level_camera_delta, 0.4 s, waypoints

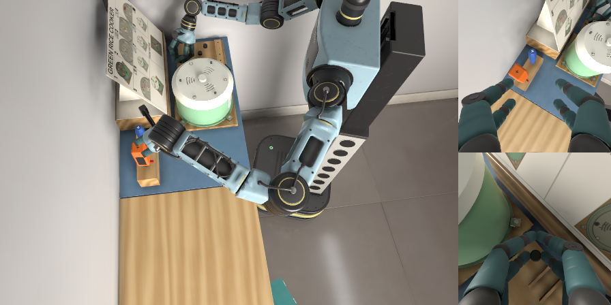R -188 1106 955, -32 81 -49, -84 0 54, 0, tips 19 -4 131, 19 9 131, -19 17 131, -19 -14 131. L -195 870 457, -30 87 40, 79 0 61, 63, tips 19 39 131, 19 -40 131, -19 -39 131, -19 40 131. Base. Camera 1971, 2 90 43, 100 -2 0

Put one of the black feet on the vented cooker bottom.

R529381452500503499500t500502499i500496498m500496499r500505498 L500500500500500500499i500500500m500500500r500500500 B500500500
